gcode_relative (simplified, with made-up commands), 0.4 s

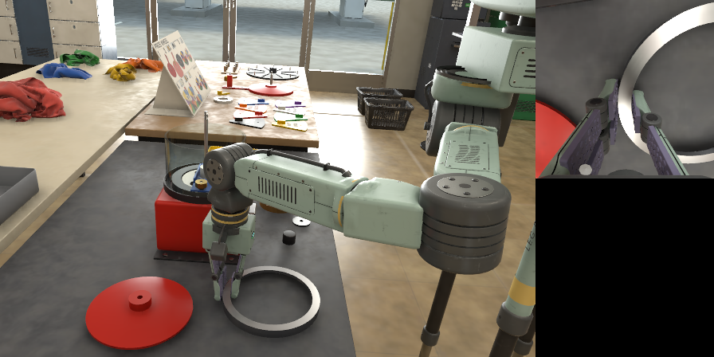R 637 128 20, 0 0 -100, -99 13 -1, 13. Base. Camera 568 794 554, 1 -91 -42, -100 -4 6

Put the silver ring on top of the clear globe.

G91 G1 X3.7 Y-5.1 Z59.5 A0.0 B0.0 C0.0 S0.0
